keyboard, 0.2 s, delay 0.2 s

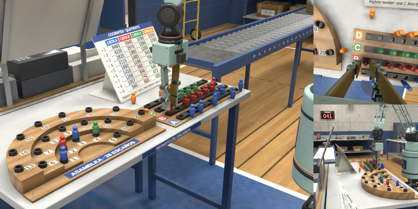R 52 588 1422, 1 100 0, 64 0 77, 34. Base. Camera 1487, 0 39 92, 100 0 0

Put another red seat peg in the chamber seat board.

-
